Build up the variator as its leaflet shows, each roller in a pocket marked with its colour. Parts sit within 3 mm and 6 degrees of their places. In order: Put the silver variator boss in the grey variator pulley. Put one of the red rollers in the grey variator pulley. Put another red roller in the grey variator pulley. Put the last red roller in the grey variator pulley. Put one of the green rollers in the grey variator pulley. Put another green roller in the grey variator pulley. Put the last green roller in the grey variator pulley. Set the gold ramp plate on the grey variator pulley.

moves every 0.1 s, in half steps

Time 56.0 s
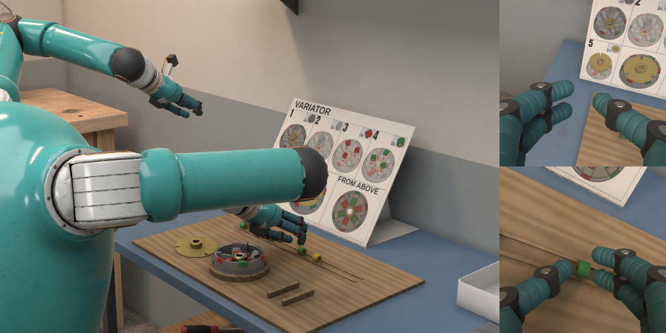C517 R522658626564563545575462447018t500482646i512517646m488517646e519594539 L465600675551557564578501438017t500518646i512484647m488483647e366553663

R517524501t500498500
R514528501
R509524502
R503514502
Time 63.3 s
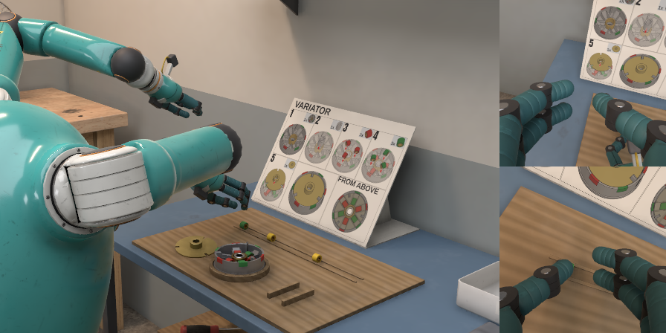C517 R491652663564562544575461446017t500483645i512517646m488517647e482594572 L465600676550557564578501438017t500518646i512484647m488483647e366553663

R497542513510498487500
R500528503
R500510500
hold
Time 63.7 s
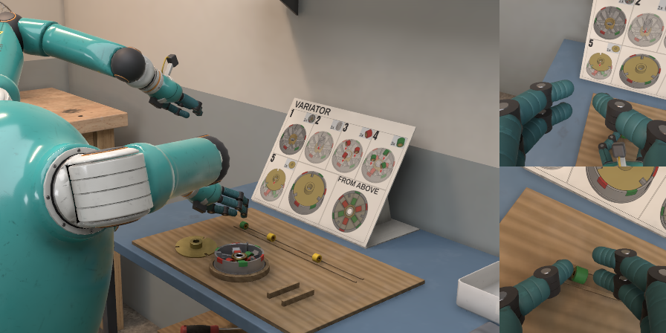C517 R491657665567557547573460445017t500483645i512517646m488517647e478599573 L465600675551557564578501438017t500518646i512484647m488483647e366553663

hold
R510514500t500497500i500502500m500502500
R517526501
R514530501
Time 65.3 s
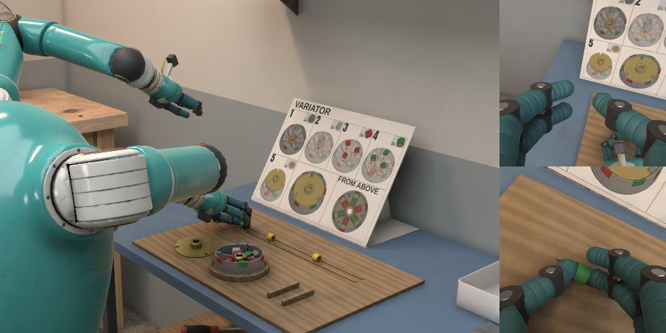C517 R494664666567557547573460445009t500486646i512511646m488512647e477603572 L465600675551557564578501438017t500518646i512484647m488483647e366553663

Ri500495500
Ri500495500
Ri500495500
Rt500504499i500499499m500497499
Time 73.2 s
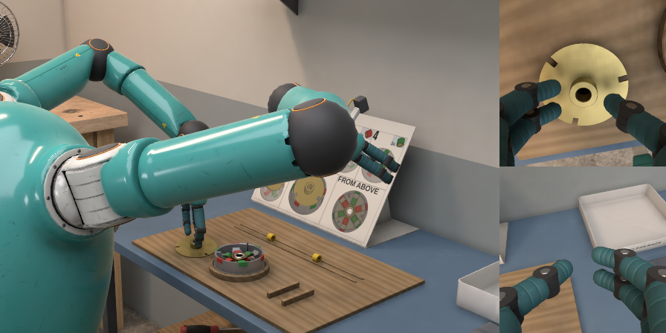C517 R557600563573557537546500411017t500482645i512516646m488517646e519560467 L468660633497599513527514405038t500528645i512473646m488473646e414566659

L500526503t500496500i500503500m500503500
R500500500 L499514502t500501501i500500501m500500501
L500504500t500501500
Lm500499500
Lt500501500
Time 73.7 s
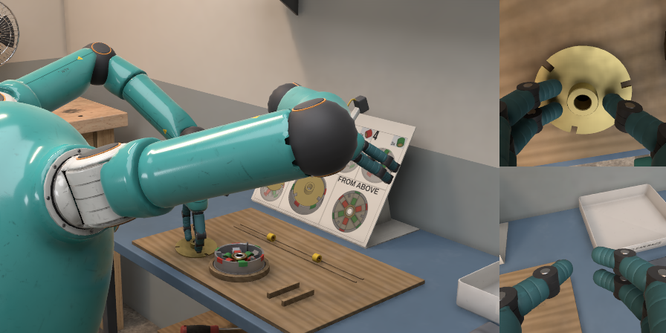C517 R557600563573557537546500411017t500482645i512516646m488517646e519560467 L468664633497599513527514405036t500527645i512474647m488474647e415568660

Lt500496500i500505500m500505500
Li500506500
Lt500495500m500505500
Lt500495500i500506500m500505500
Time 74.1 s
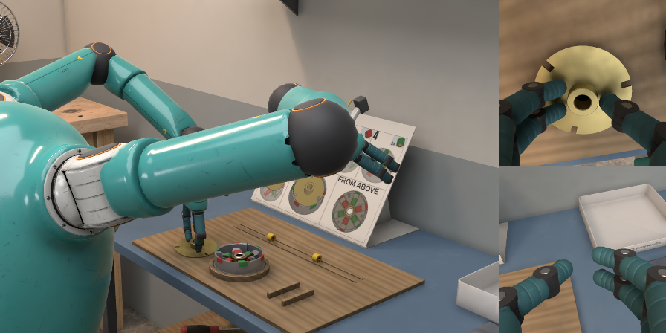C517 R557600563573558537546500411017t500482645i512516646m488517646e519560467 L468664633497599513527514405027t500523645i512478647m488478647e415568660

Lt500495500i500506500m500505500
Lt500500501i500506500m500505500
Lt500501500i500503500m500505500
Li500501500m500506500
Lt500497499i500503499m500501499
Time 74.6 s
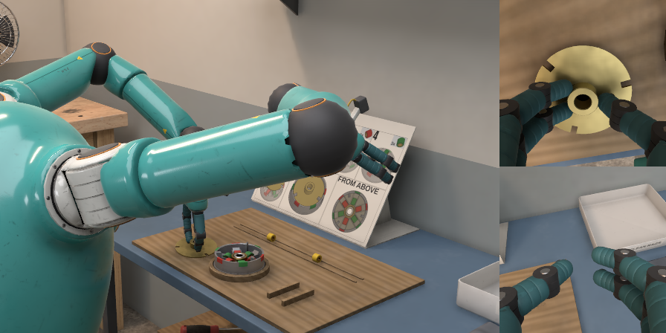C517 R557600563573558537546500411017t500482645i512516646m488517646e519560467 L468664633497599513527514405021t500522646i512483647m488484647e415568660

Lt500493498i500505498m500502498
Lt500490497i500507498m500504498
Lt500493498i500505498m500504499
hold
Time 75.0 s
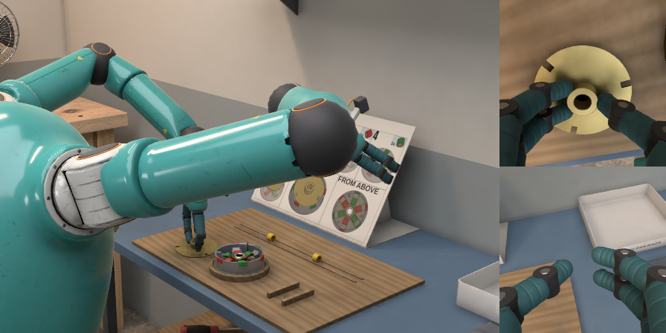C517 R557600563573558537546500411017t500482645i512516646m488517646e519560467 L468664633497599513527514405019t500520645i512483647m488484646e415568660

hold
L500474500499500502500
L500446500497498500500
L508420493496498499500
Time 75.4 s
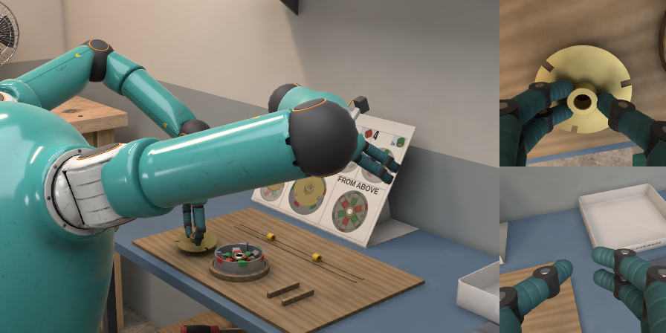C517 R557600564573558537546500411017t500482645i512516646m488517646e519560467 L469658633497599512527513405020t500520645i512483647m488484647e413566660

L516412482494496498500
L539428460492496497500t500493498i500507498m500505498e519470479
L559456437491496498500t500492498e550482465
L572482424493498499500m500506498e570498456
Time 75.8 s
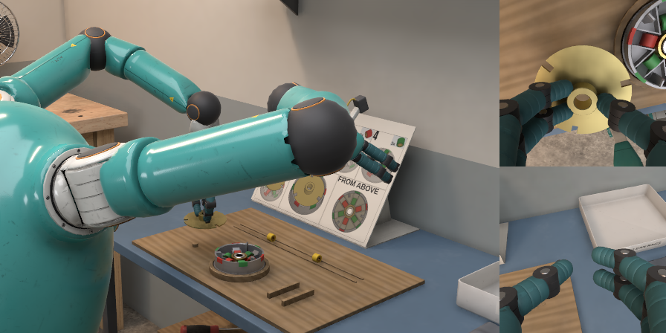C517 R557600564573557537546500411017t500482645i512516646m488517646e519560467 L476644625498600507530507405019t500520646i512483647m488485646e416560656

L576496422491496498500e574514454
L569512427491496498500t500492497e568522454
L558524439494496498500e559524457
L537534463495498496500
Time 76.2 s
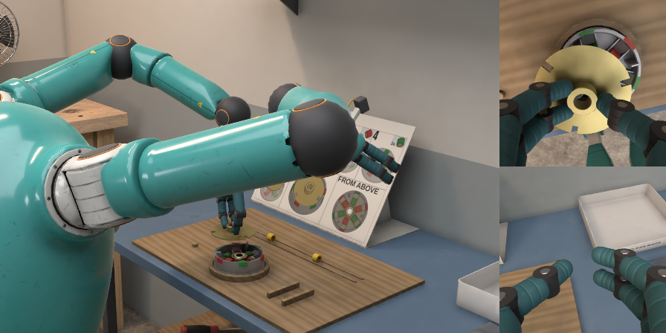C517 R557600563573557537546500411017t500482645i512516646m488517646e519560467 L491646610499600502533502406019t500520646i512483647m488485646e431564646

L514540485
L502528501498500499500
L499508502
hold
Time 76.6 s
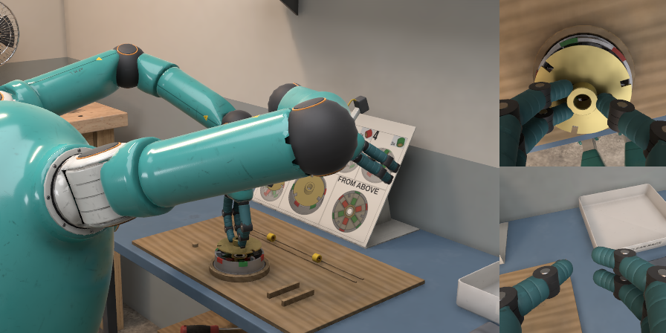C517 R557600564573558537546500411017t500482645i512516646m488517646e519560467 L493652608499600500533500406019t500520645i512483647m488485646e433567645

hold
L500508500501502498500
L501518498501504498500
L500520497
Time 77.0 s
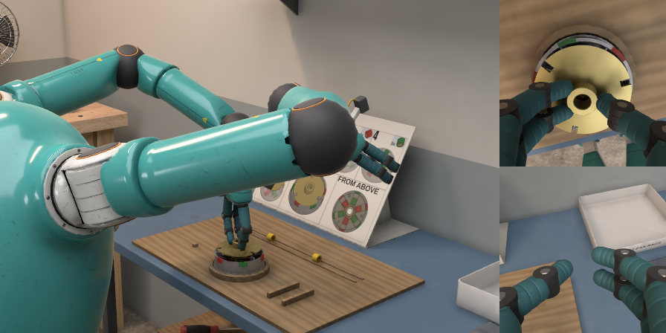C517 R557600563573558537546500411017t500482645i512516646m488517646e519560467 L493654608500600501532501405019t500520645i512483647m488485646e434568645

L500516500
L500512500
L500510500
L500506500
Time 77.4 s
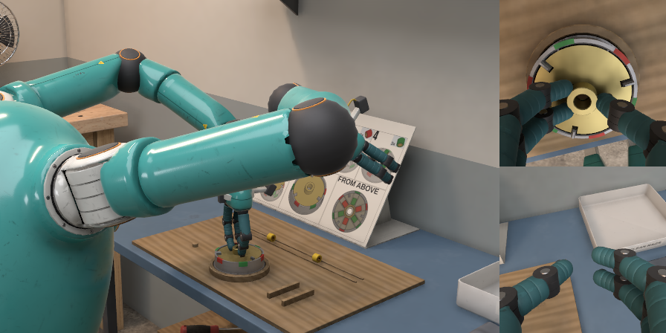C517 R557600563573558537546500411017t500482645i512516646m488517646e519560467 L493657608500600501531501405019t500520645i512483647m488485646e434570645

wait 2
Lt500494498i500506498m500504498
L500500500t500498499i500502499m500501499
Lt500501500i500499500m500499500
Lt500502500i500498500m500498500
Lt500503500i500497500m500497500
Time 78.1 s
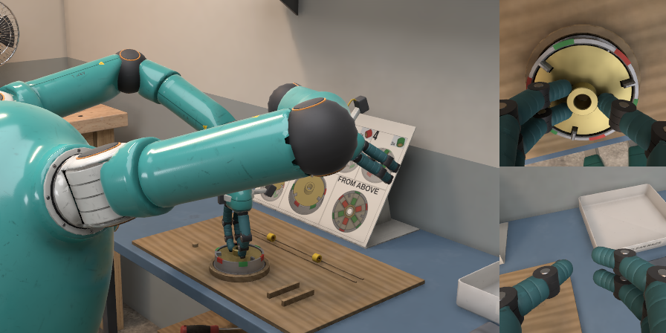C517 R557600563573557537546500411017t500482645i512516646m488517646e519560467 L493657608500600501531501405022t500522646i512482647m488483646e434570645

Lt500504500i500496500m500496500
Lt500504500i500495500m500494500
Lt500501500
hold
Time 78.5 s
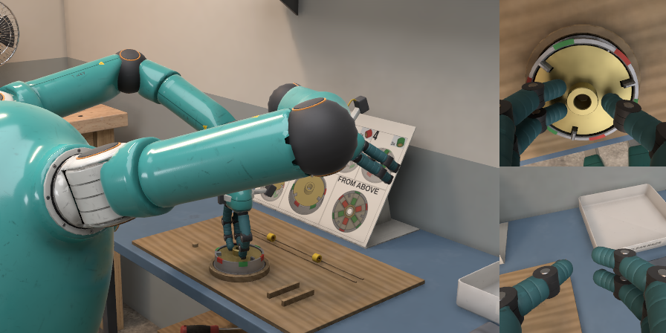C517 R557600563573558537546500411017t500482645i512516646m488517646e519560467 L493657608500600501531501405031t500526646i512477647m488478646e434570645

hold
Lm500499500
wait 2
L500474500501500498500
L497448500505498494500
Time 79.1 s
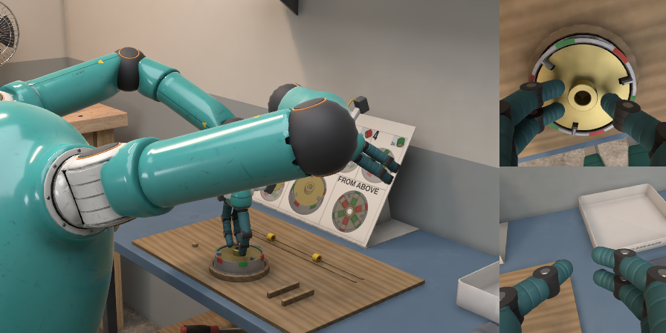C517 R557600564573558537546500411017t500482645i512516646m488517646e519560467 L493655608501600501531501405032t500525646i512476647m488476646e434569645

L494428508509492485500
L486428517514486475500
L479436537516484469500e443434521
L470450555516484469500
